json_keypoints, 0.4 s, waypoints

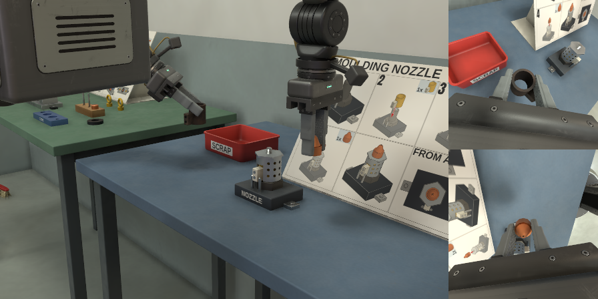R 482 -187 143, 0 0 -100, -100 -4 0, 28. L 569 178 148, 45 -65 -62, -82 -57 0, 38. Base. Camera -269 -645 395, 72 64 -28, 66 -75 -1
{"right": {"points": [481.7, -186.2, 263.4, 505.9, -185.7, 143.4, 457.6, -187.5, 143.4]}, "left": {"points": [514.6, 255.3, 222.3, 544.7, 161.3, 148.1, 592.3, 194.4, 148.1]}, "base": [0.0, 0.0, 0.000]}

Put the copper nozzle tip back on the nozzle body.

{"right": {"points": [516.2, -86.8, 261.2, 523.9, -79.4, 141.3, 509.5, -93.7, 141.2]}, "left": {"points": [514.5, 255.4, 222.2, 560.2, 172.1, 148.1, 576.6, 183.6, 148.1]}, "base": [0.5, 0.0, 0.000]}
